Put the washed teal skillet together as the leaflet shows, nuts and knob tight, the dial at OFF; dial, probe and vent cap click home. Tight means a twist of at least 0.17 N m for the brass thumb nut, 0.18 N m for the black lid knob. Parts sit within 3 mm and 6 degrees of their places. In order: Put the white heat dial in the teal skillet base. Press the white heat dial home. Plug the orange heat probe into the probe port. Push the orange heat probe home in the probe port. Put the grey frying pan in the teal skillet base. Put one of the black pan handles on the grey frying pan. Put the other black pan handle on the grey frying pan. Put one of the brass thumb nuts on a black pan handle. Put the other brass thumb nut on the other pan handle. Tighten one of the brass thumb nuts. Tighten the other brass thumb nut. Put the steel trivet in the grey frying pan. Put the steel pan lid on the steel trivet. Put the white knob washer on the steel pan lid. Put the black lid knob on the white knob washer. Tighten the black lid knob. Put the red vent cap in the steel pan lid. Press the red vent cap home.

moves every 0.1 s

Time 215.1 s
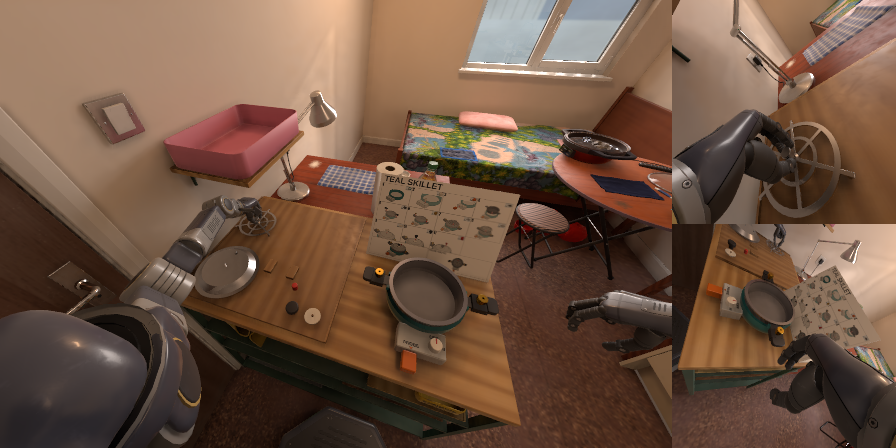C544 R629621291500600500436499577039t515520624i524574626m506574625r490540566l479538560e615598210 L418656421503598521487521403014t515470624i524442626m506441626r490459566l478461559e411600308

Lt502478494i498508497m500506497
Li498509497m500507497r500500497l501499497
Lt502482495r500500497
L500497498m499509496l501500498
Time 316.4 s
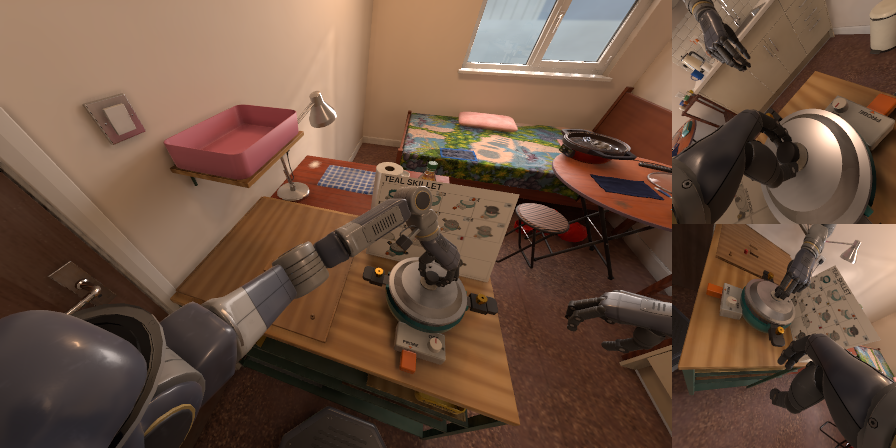C544 R629621292500600501436499577039t515520624i524574626m506574625r490540566l479538560e615598211 L565634335500600500421500561029t517477624i524432626m506433625r490458556l478458550e481596317

L497505501500526501500
L497505501500525501500
L497505501500523500500
L496505500500516500500
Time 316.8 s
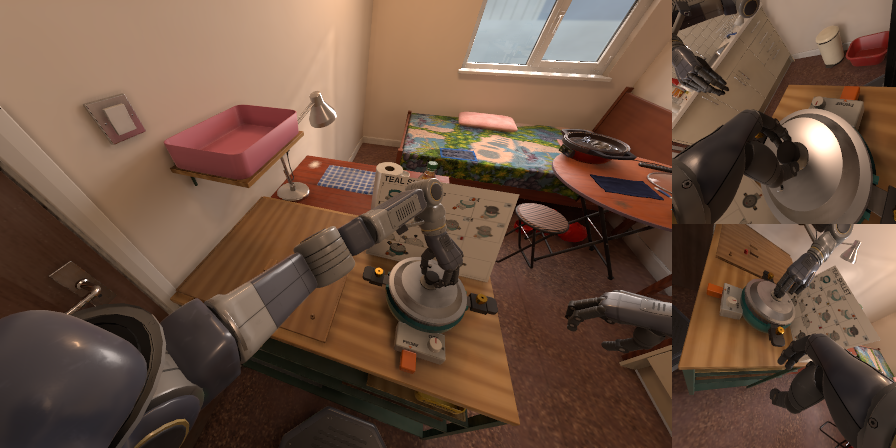C544 R629621292500600501436499577039t515520624i524574626m506574625r490540566l479538560e615598211 L565634335500600500447500585029t519477624i524432626m506433625r490457556l478458550e494583315

Lt495474492
hold
hold
L496505500501495501500
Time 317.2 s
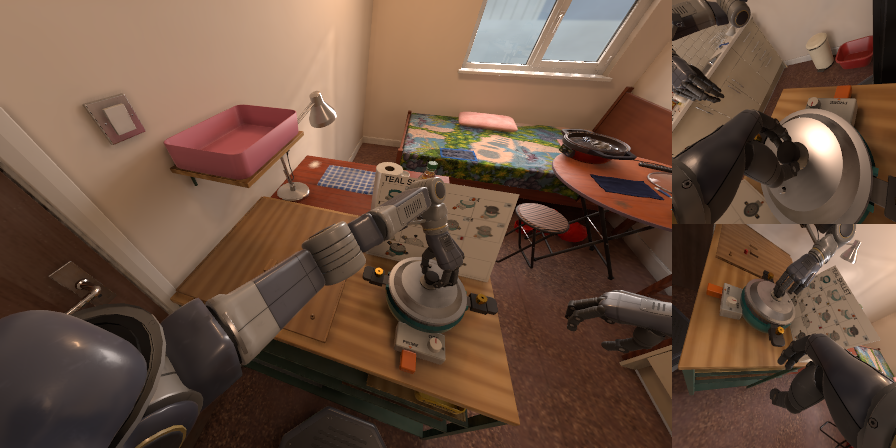C544 R629621292500600501436499577039t515520624i524574626m506574625r490540566l479538560e615598211 L565634335500600500452500588029t519477624i524432626m505434625r490457556l478458550e496580313

L496505500501489501500t493474492
L496505500500487500500
L497504500500489500500e483515504
L497502500500493500500e490507504
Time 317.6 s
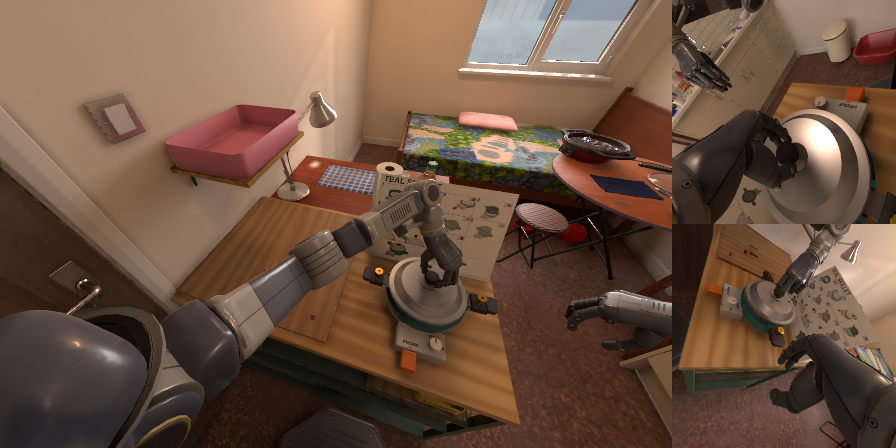C544 R629621292500600501436499577039t515520624i524574626m506574625r490540566l479538560e615598211 L565634335500600500440500580029t514477624i524433626m506432625r490457556l478458550e488589316

L498500501
Lt500475492
hold
hold
Lt500487497i499508498m500507498
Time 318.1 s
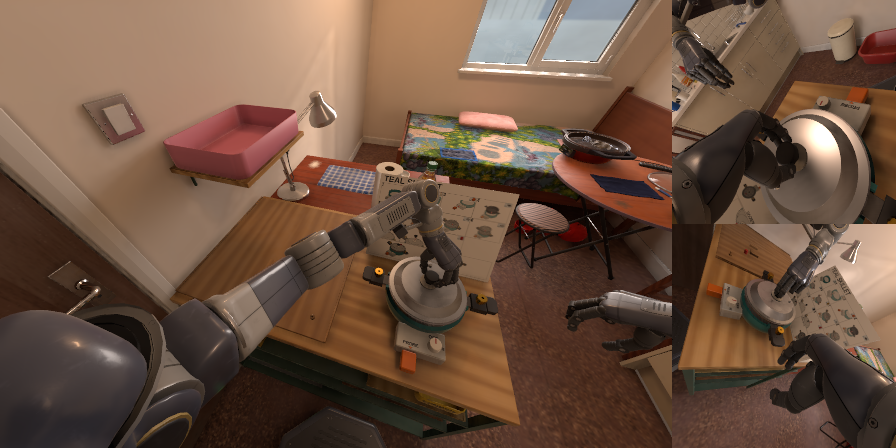C544 R629621291500600501436499577039t515520624i524574626m506574625r490540566l479538560e615598211 L564634335500600500436500577029t512477624i524433625m506432625r490457556l478458550e487589316

L498500500500499500500t500499500i500500501m500501500
Lt500501500i500498500m500499500
L498500499500501500500t500502500i500497500m500497500
Lt500503500i500497499m500497500
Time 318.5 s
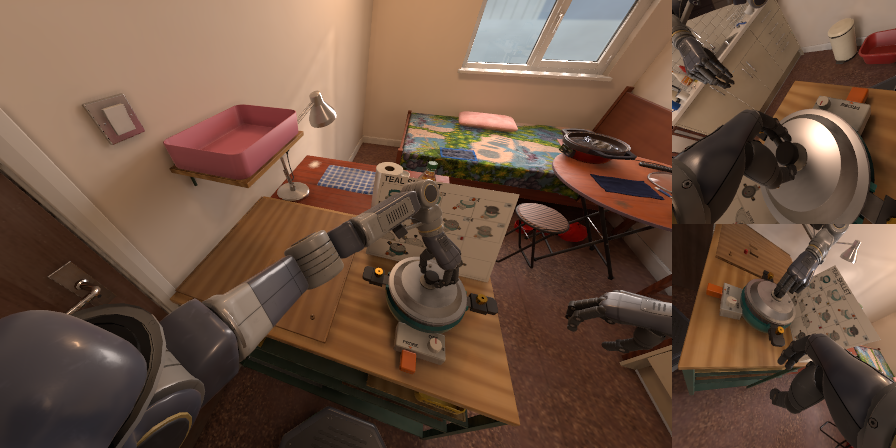C544 R629621291500600500436499577039t515520624i524574626m506574625r490540566l479538560e615598211 L564634335500600500436500577034t513479624i524430626m506429625r490457556l478458550e487589316

L499498499t500508500i500491500m500492500r500501502l500501501
L499490499t501508500i500490500m500490500r500500504l501502505
L497480499t502506500m500493500r500501504l500502504
L489475499501499500500t502502500r500502506l501502506
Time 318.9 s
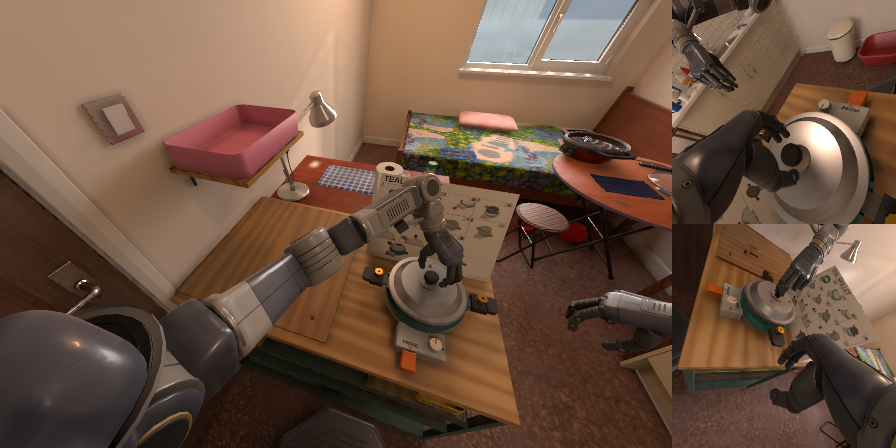C544 R629622291500600501436499577039t515520624i524574626m506574625r490540566l479538560e615598211 L564629335499600500436500577052t514487624i524420626m506420625r490458560l478460554e487588317

L480476501501497500500r500502505
L465491503500494500500r500501504l501500504
L452508504499492500500l500500502
L446517504499491500500r500500502e450533499
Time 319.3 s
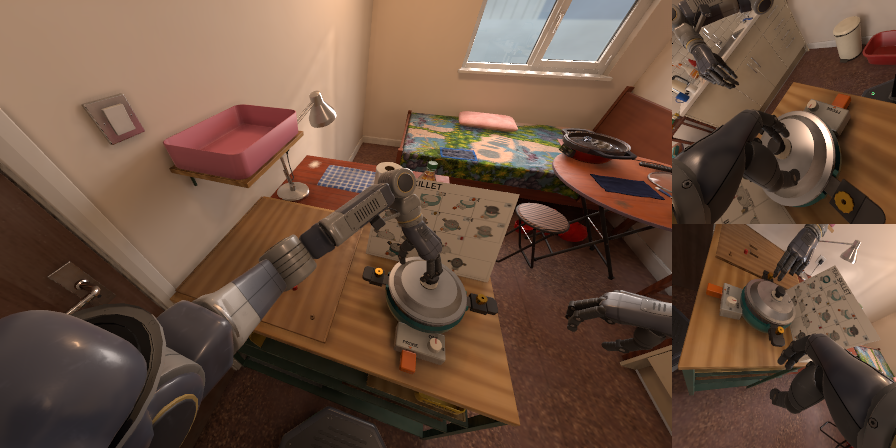C544 R628622291500600501436499577039t515520624i524574626m506574625r490540566l479538560e615598211 L550627336499600501430499572052t515487624i524420626m506420625r490460565l479461559e472596320

L446517504500491500500l500500501
L447516504500492500500
L447516504500492500500
L447516504500491500500
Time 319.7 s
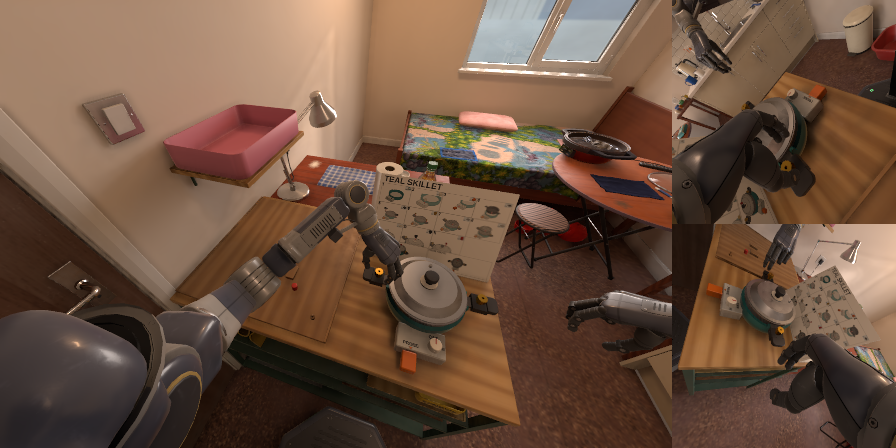C544 R629621291500600501436499577039t515520624i524574626m506574625r490540566l479538560e615598210 L528634339500600501422500562052t515487624i524420626m506420625r490460566l479461560e453609315

L447517504499491500500
L447517505499492501500e467517479
L447516505500492501500e469515478
L447516504500491500500e473515476
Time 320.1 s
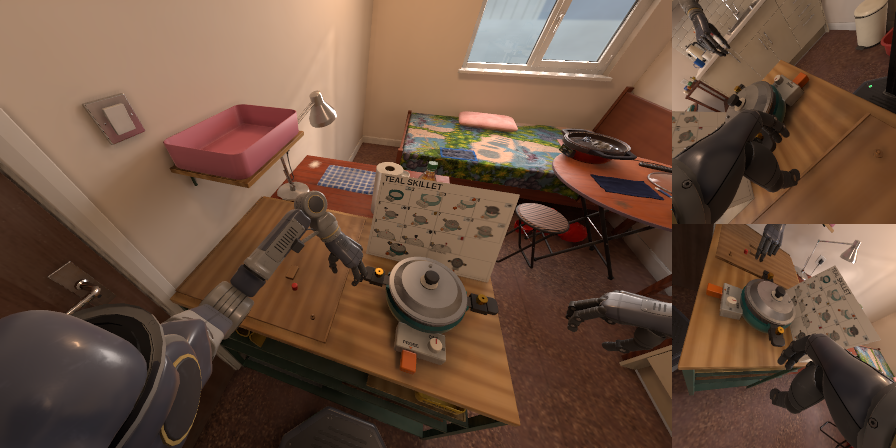C544 R629621291500600501436499577039t515520624i524574626m506574625r490540566l479538560e615598211 L505641341500600500414500551052t515487624i524420626m506420625r490460566l479461560e438618305

L447516504500491500500
L447516505500492501500
L447516505500492501500
L447516505500491500500
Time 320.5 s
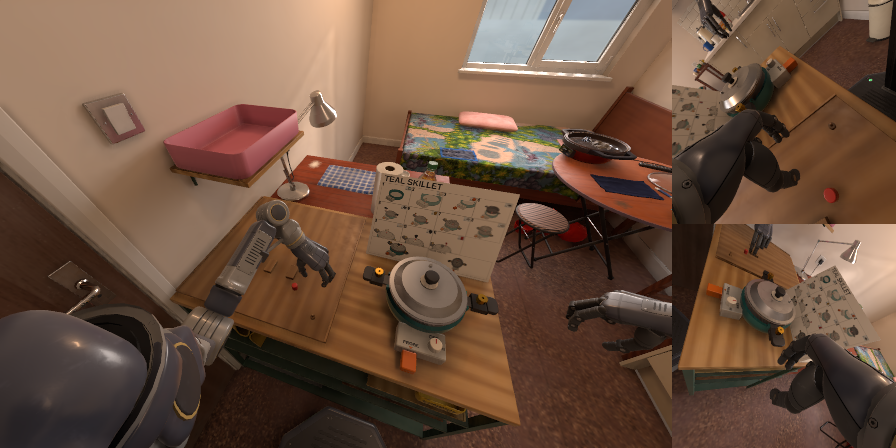C544 R629621291500600501436499577039t515520624i524574626m506574625r490540566l479538560e615598211 L480649344500600500407500538052t515487624i524420626m506420625r490460566l479461560e429624294

L450516504500492500500
L461512503500494501500
L474508502500496501500
L487504501
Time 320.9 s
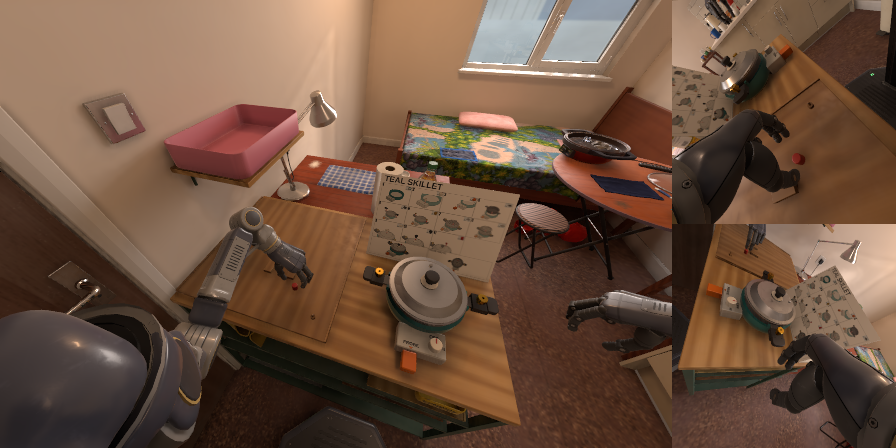C544 R629621291500600501436499577039t515520624i524574626m506574625r490540566l479538560e616598211 L466654346500600500405500530052t515487624i524420626m506420625r490460566l479461560e425626288

L496501500500499500500
hold
hold
L499504500t500496500i499505500m501504500
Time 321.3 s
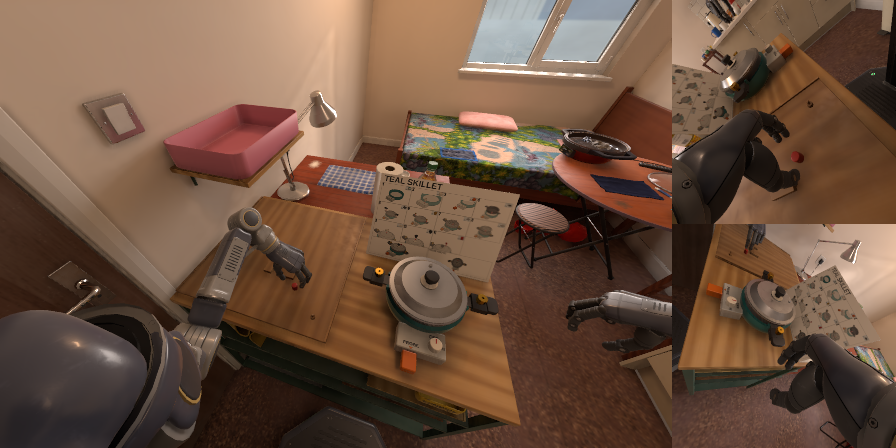C544 R629621291500600500436499577039t515520624i524574626m506574625r490540566l479538560e615598211 L465654346500600500404500529052t515487624i524420626m506420625r490460566l479461560e425626287

L500509500t500495500m501505500
L500512500t500495500i500505500m500505500
L500511500t500496500i500506500m500505500
L500510500t500496500i500506500m500505500
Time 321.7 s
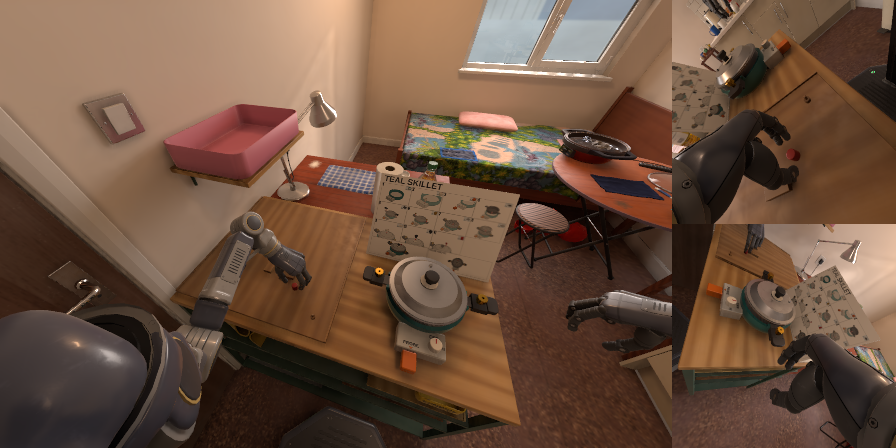C544 R629621291500600500436499577039t515520624i524574626m506574625r490540566l479538560e615598211 L465659347500600500404500529039t515481624i524427626m506427625r490460566l479461560e425627287

L500509500t500496500i500506500m500505500
L499507499t500496500i500506500m500505500
L499505499t500496500i500506500m500505500
L499504500t500496500i500506500m500505500
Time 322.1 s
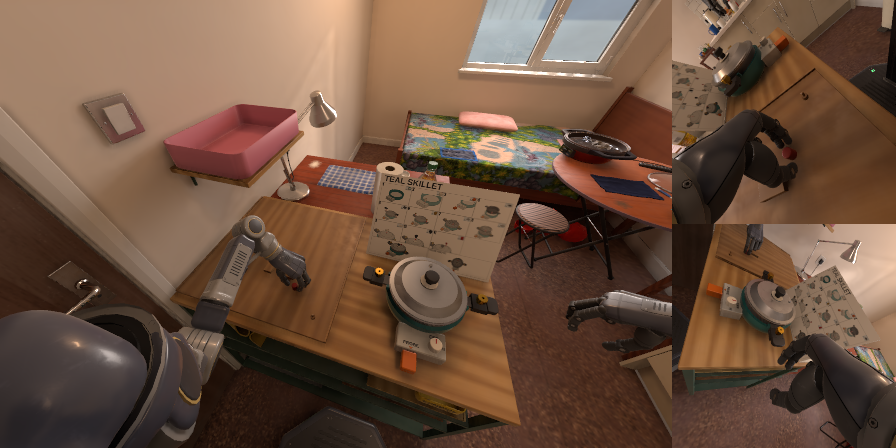C544 R629621291500600500436499577039t515520624i524574626m506574625r490540566l479538560e615598211 L465662347500600500404500529029t515477624i524434626m506432626r490460566l479461560e426627286

Lt500496500i500507500m500505500
Lt500496500i500507500m500506500
L499500499t500496500i500507500m500506500
Lt500496500i500507499m500506499
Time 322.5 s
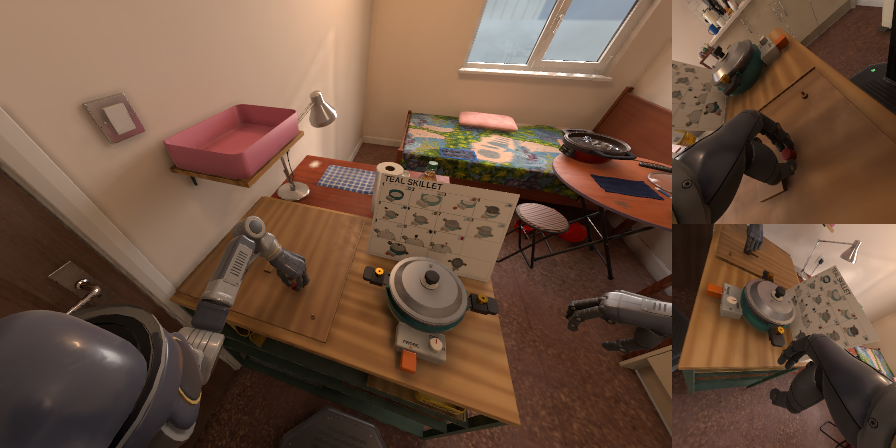C544 R629621291500600500436499577039t515520624i524574626m506574625r490540566l479538560e615598211 L465663347500600500404500529017t515473624i524442626m506439626r490460566l479461560e426627286

Lt500495500i500507499m500506499
Lt500501500i500502499m500505500
Lt500501500m500504501
Lt501493498i499504498m500501499
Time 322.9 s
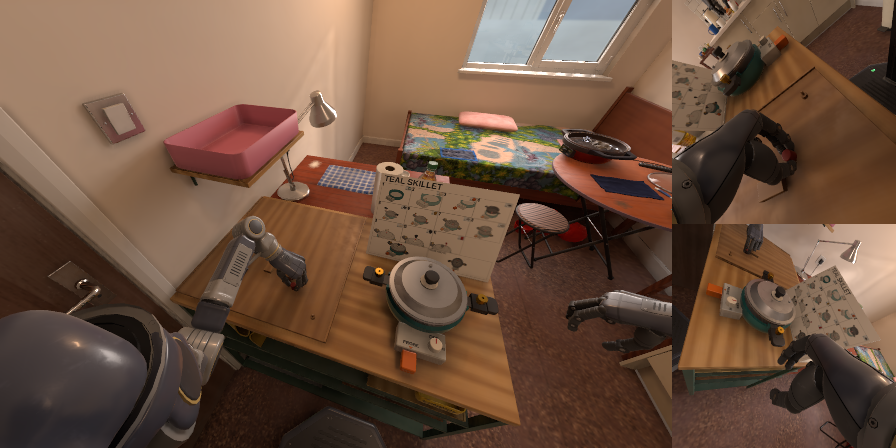C544 R629621291500600501436499577039t515520624i524574626m506574625r490540566l479538560e615598211 L465663347500600500404500529014t515474625i524445625m506445626r490460566l479461560e426627286

Lt501486497i499506499m500502498r500500497l500500497
Lt501486497l501500497
L500498499i498506498m499504498r500500497
L501489499i498507497r500500497l501499497e496496503
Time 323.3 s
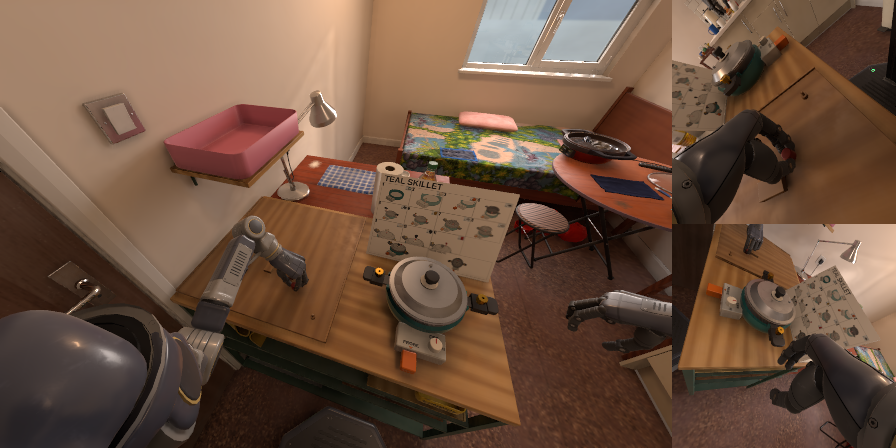C544 R629621291500600501436499577039t515520624i524574626m506574625r490540566l479538560e615598211 L465663347500600500404500529011t514470624i525445626m507443625r490460563l479461557e426627286

L504480500500499500500r500500497
L515473500500496500500r500500497
L529472500500494500500i498506498r500500497l500500498
L542475501500492500500
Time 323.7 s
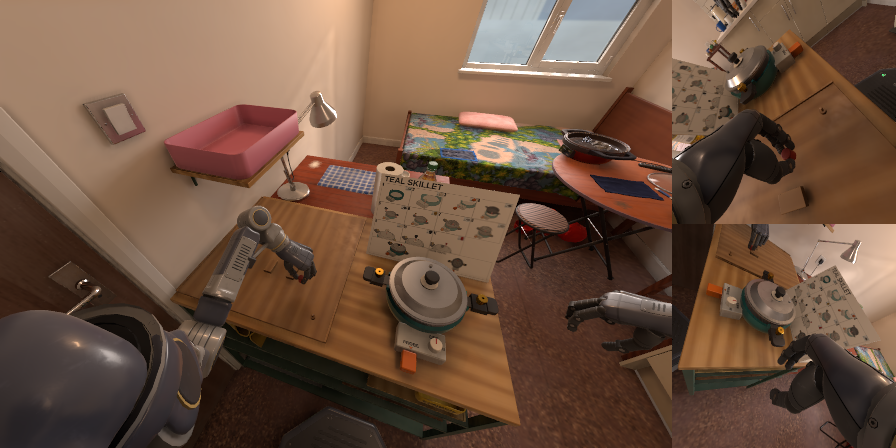C544 R629622291500600500436499577039t515520624i524574626m506574625r490540566l479538560e615598211 L474651347499600500403499523011t514470624i524445626m506443625r490460559l479460554e426626289

L549480502500490500500t503489498r500499497l500500498
L551483502500489500500
L551484501500489499500t503488497i498508497m500505497l500499498
L551484501500489499500t502487496i498509497m500506497r499499499
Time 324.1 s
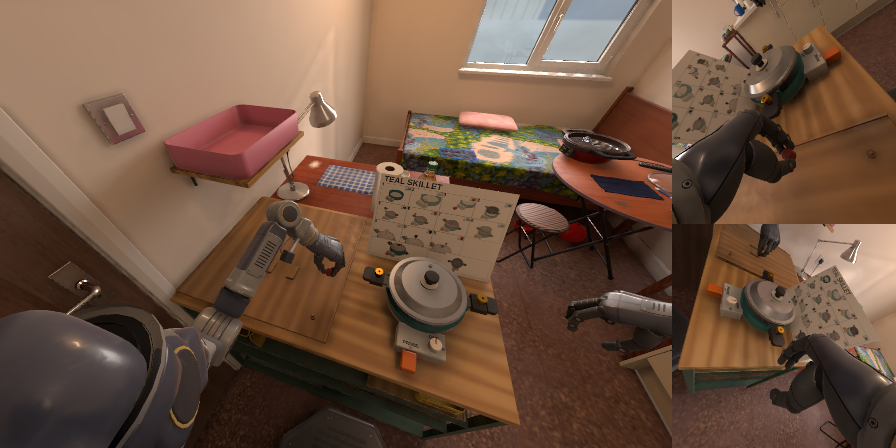C544 R629622291500600500436499577039t515520624i524574626m506574625r490540566l479538560e615598211 L497644348499600500400499507011t515470625i524445626m506444625r491459557l479459552e433625294

L550483501500489500500t502485496e515492518
L550483502501489500500r499499499l500499499e517490520
L551483502501489499500i498509496r500498499e521490520
L551483501500489499500e524489520
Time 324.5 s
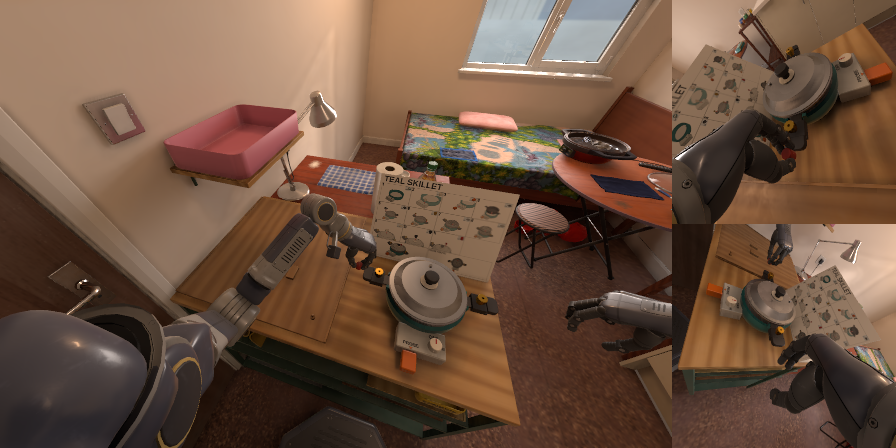C544 R629622291500600500436499577039t515520624i524574626m506574625r490540566l479538560e615598211 L519637348499600500400499491010t515470625i524445626m506444625r490457556l478458551e441621303

L550483502500489499500e526486520
L550483502501489499500
L550483502501489500500
L550483501500489500500
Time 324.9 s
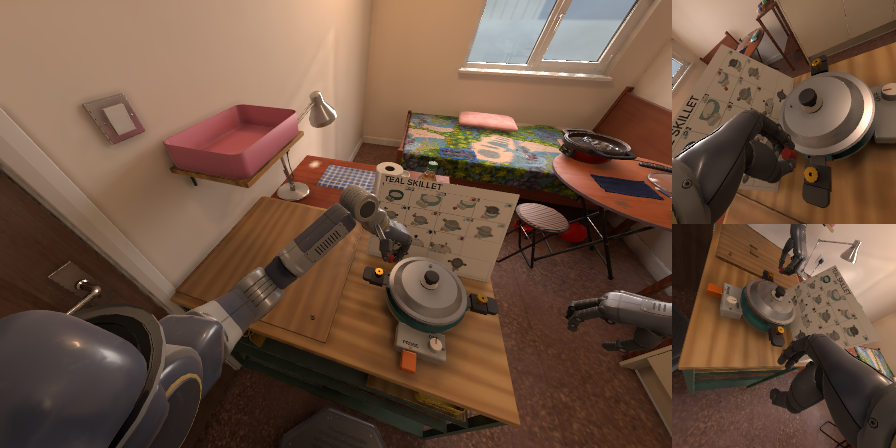C544 R629622291500600500436499577039t515520624i524574626m506574625r490540566l479538560e615598211 L542629349499600500403499475010t515470625i525445626m506444625r490457556l478458550e454614311

L550483501500488499500
L549484502500489499500
L547487502501490500500
L539499501501491500500
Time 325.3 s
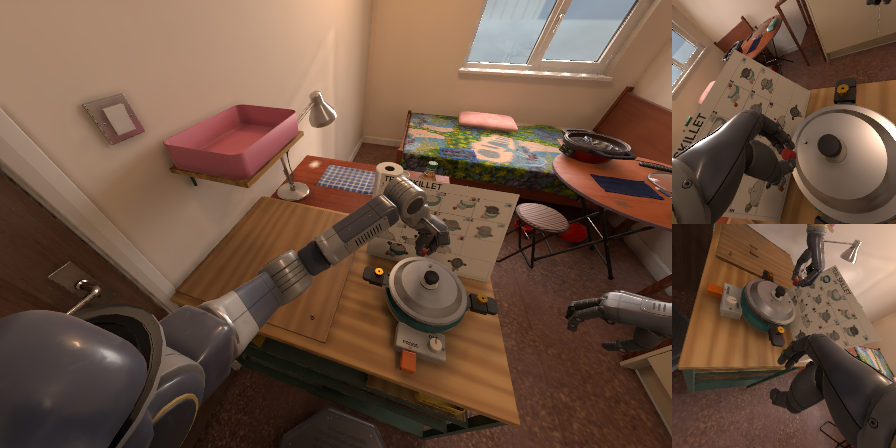C544 R629622291500600500436499577039t515520624i524574626m506574625r490540566l479538560e615598210 L563624350499600500408499460010t515470625i525445626m506444625r490457556l478458550e471604316

L527512501501493499500
L513519501
L502518500
L498511500
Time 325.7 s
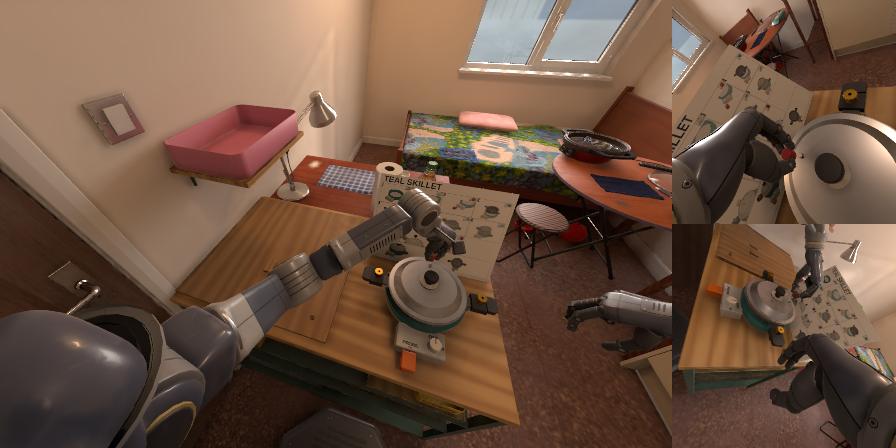C544 R629622291500600500436499577039t515520624i524574626m506574625r490540566l479538560e615598211 L569631350499600500410500456010t515470625i525445626m506444625r490457556l478458550e476604314

hold
L498500499500500500500
hold
hold
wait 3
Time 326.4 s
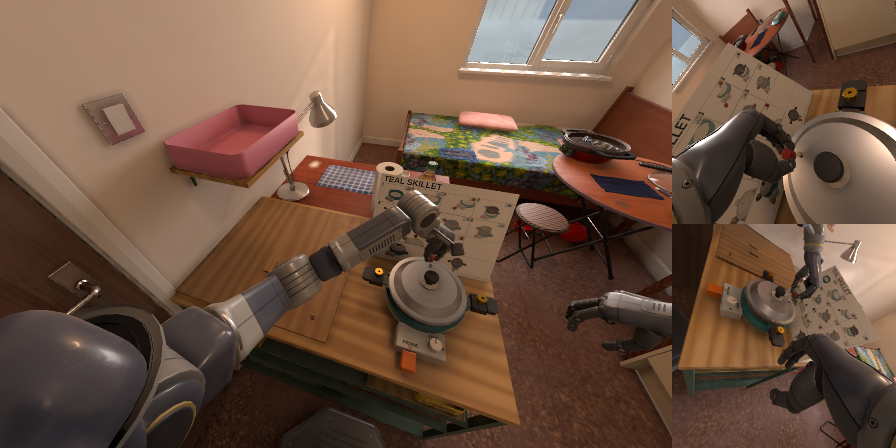C544 R629622291500600501436499577039t515520624i524574626m506574625r490540566l479538560e615598211 L569631350499600500410500456010t515470625i525445626m506444625r490457556l478458550e476604313

L498499499
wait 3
L500500499
L501501498
L502502497
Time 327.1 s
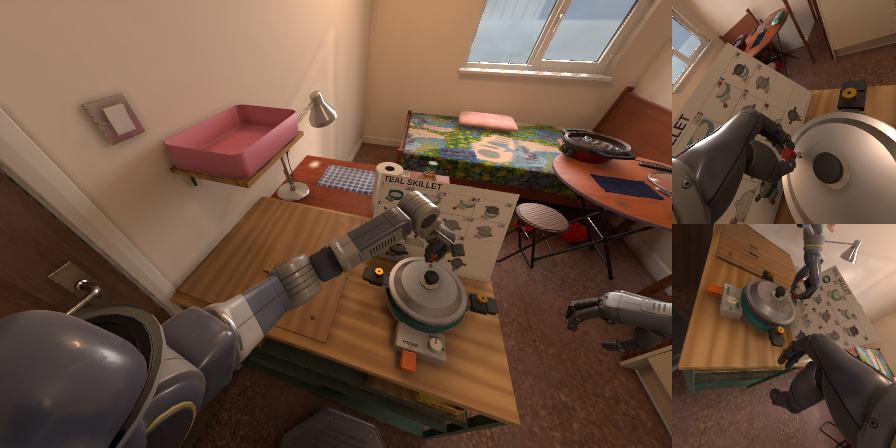C544 R629622291500600501436499577039t515520624i524574626m506574625r490540566l479538560e615598211 L569632350500600500410500456010t515470625i525445626m506444625r490457556l478458550e476604313

L503503496
L502503497
L500504498
L499505499e498500501
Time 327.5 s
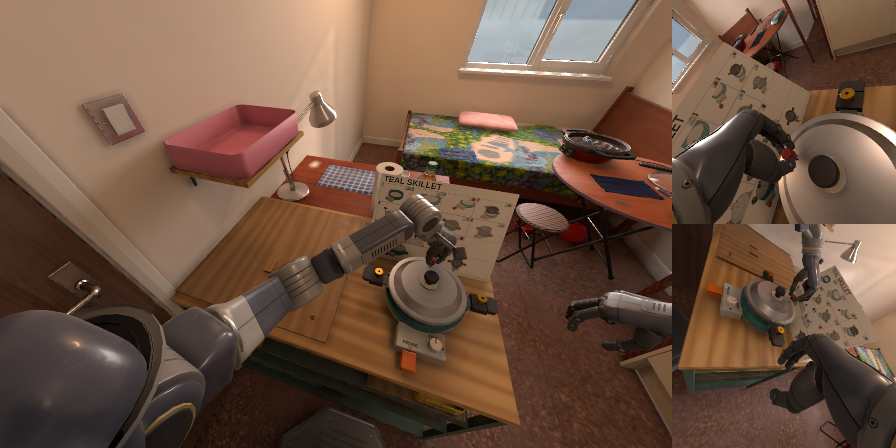C544 R629622291500600501436499577039t515520624i524574626m506574625r490540566l479538560e615598211 L570634349499600500410500456010t515470625i525445626m506444625r490457556l478458550e477605313

L498505499
L498505500
L499505499
L499505499
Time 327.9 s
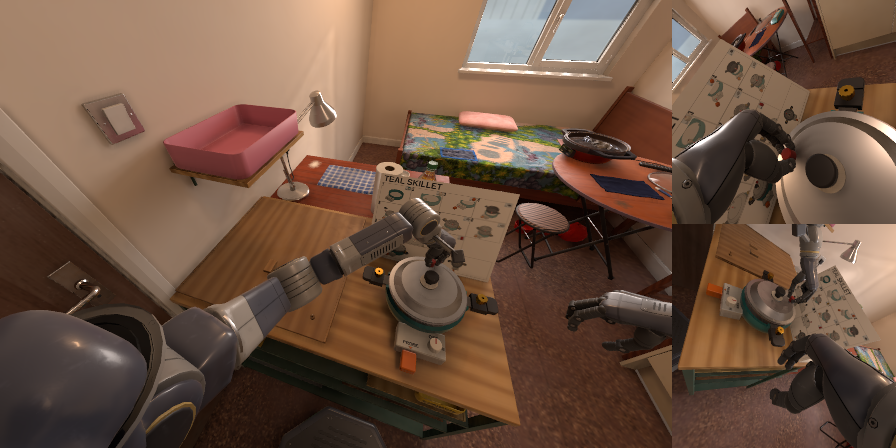C544 R629621291500600501436499577039t515520624i524574626m506574625r490540566l479538560e615598211 L570636349500600500410500456010t515470625i525446625m506444625r490457556l478458550e476605313

L499506499
L499505500
hold
hold
L498501500500499500500t501490497i498506498m500504498
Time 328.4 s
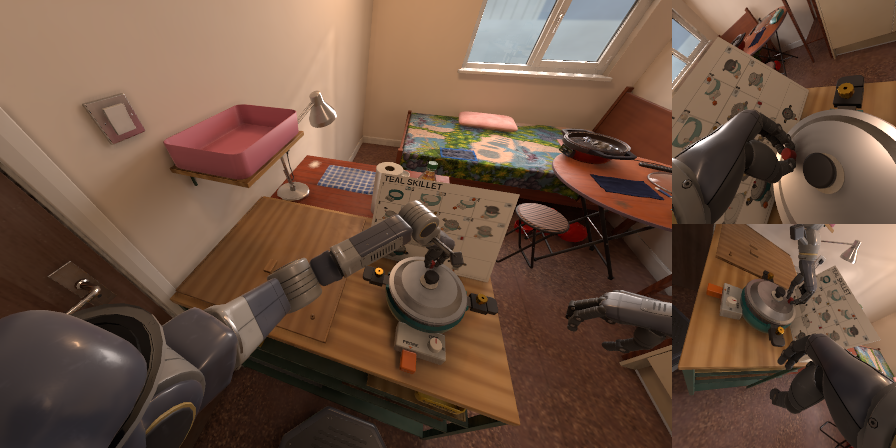C544 R629621291500600501436499577039t515520624i524574626m506574625r490540566l479538560e615598211 L571637349500600500410500456010t515470625i525446625m506444625r490457556l478458550e476606312

Lt500498500i500501500m500501500
Lt500501500i500499500m500499500
L498500499t500502500i500498500m500497500
L498495499t500503500i500496500m500496500
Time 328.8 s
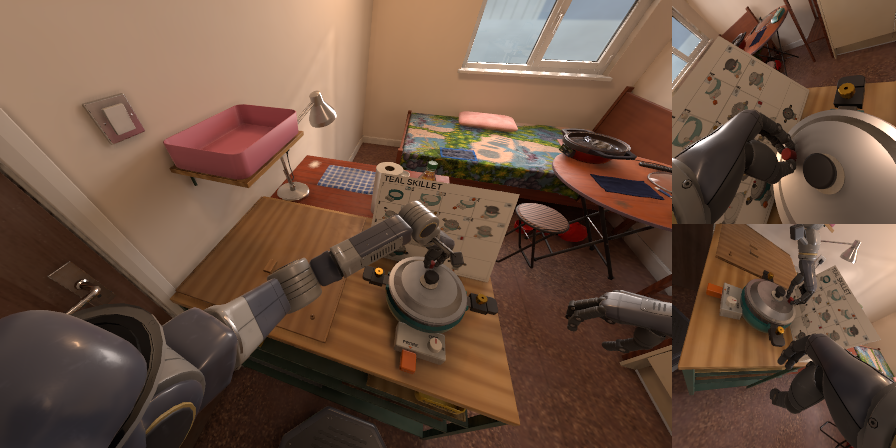C544 R629621291500600501436499577039t515520624i524574626m506574625r490540566l479538560e615598211 L570637349500600500411500455014t514472625i525444626m506443625r490457556l478458550e476606312

L498489499t500505500i500493500m500493500r500501501l500500501
L498486499500501499500t501503499i500490499m500493500r500502504l500502503
L496488499t501499499r500501503l501503504
L496492499i499496500r500502506l500501504
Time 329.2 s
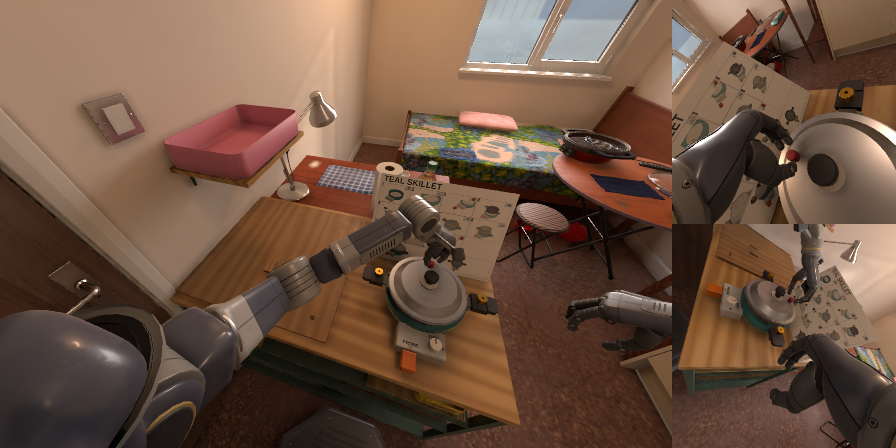C544 R629621291500600501436499577039t515520624i524574626m506574625r490540566l479538560e615598211 L570633349500600500410500456025t515475624i525435625m506435625r490458559l478460553e475605313

Lm500499500r500501504l500500503
Lr500500504l500500502
Lr500500503l501500502
hold
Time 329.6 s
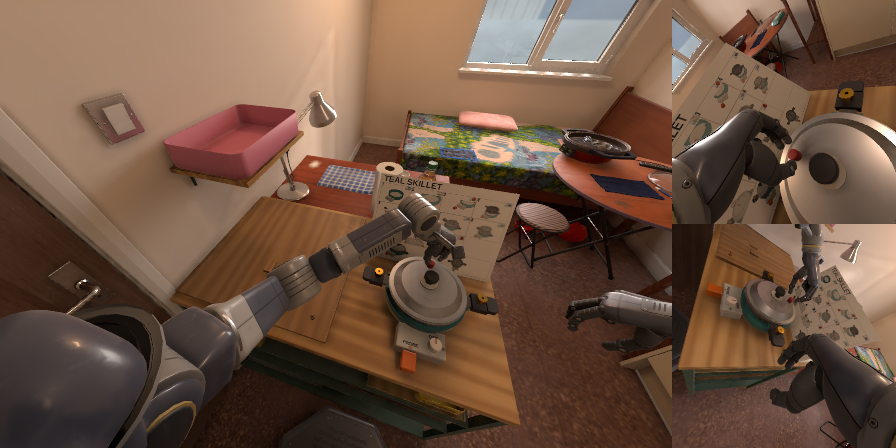C544 R629621291500600501436499577039t515520624i524574626m506574625r490540566l479538560e615598211 L569632349500600500410500456025t515473624i524434625m506434625r490459564l478460556e475605313

Lr500500502l500500502
Lt500496500i500505500m500504500r500501502l500501503
L499499499
Li500505500m500504501
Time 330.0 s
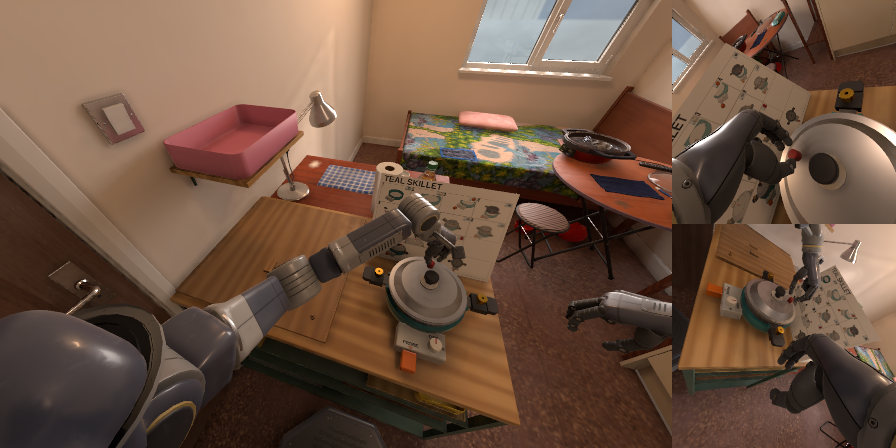C544 R629621291500600501436499577039t515520624i524574626m506574625r490540566l479538560e615598211 L570632349500600500410500456017t515470624i524438625m506438625r490460566l478461560e475605313

Lt500497501i500505500m500504501
Lt500497500i500505500m500505500
Lt500496500i500506500m500506500
Lt500495500i500506500m500506500
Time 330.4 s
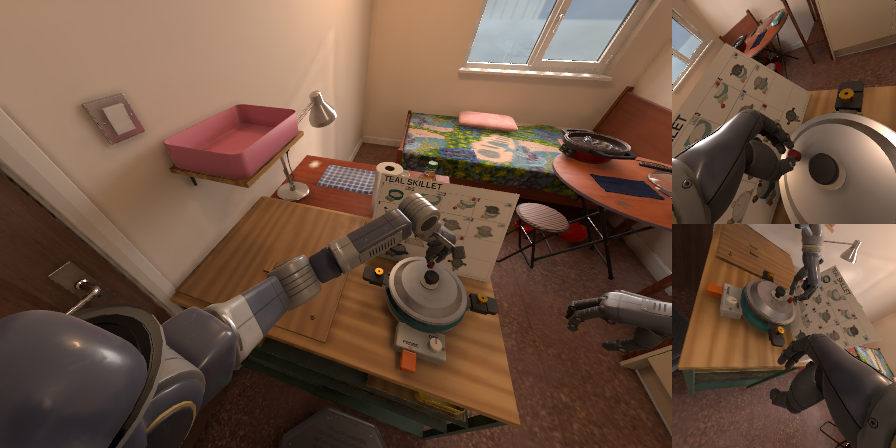C544 R629621291500600501436499577039t515520624i524574626m506574625r490540566l479538560e615598211 L570632349500600500410500456008t515467624i524444626m506443626r490460566l478461560e475605313

L499500499i500506500m500505500
L499503499t500496500m500505499
L499507499t500495500
L499508499t499495500m500502500
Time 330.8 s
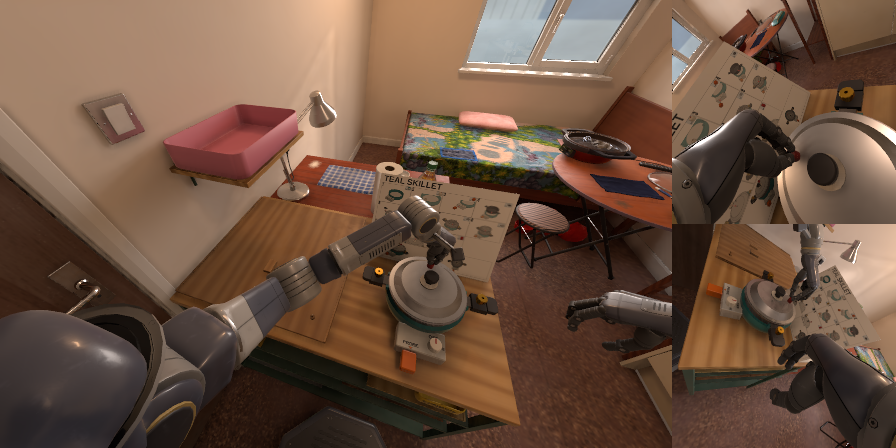C544 R629621291500600501436499577039t515520624i524574626m506574625r490540566l479538560e615598211 L570634349500600500410500456000t516462624i524449626m506449625r490460566l478461560e475605313

L498509499t499495500i500501500
L497513499t500497498i499502499
L498516499t501492496i499505498m500501499r500499498l501499498
L497518500t501487494i498507497m500504498r500500497
